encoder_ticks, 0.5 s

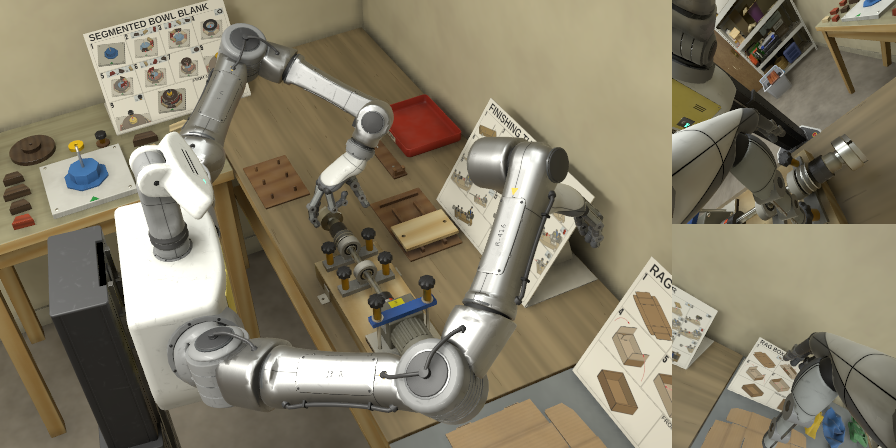R joints 96 63 -51 83 -102 94 -140, 663 -208 469, 0 0 -100, 100 0 0, 104, tips 9 -10 133, 25 112 135, 7 113 135, -11 113 131. L joints 89 83 -104 106 -51 88 37, 417 325 174, 3 -11 -99, 98 18 1, 104, tips 9 10 133, 26 -112 135, 6 -113 135, -11 -43 72. Torso joints 708. Base. Camera 127 -1173 1492, 14 73 -66, 96 -26 -9
3140,2759,1468,2991,885,3120,451,104,9,-10,133,25,112,135,7,113,135,-11,113,131,3065,2992,863,3256,1470,3055,2470,104,9,10,133,26,-112,135,6,-113,135,-11,-43,72,708,0,0,2048

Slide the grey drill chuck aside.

3139,2759,1468,2991,885,3120,451,104,9,-10,133,25,112,135,7,113,135,-11,113,131,3067,2980,863,3247,1424,3106,2501,104,9,10,133,26,-112,135,6,-113,135,-10,-43,72,708,0,0,2048
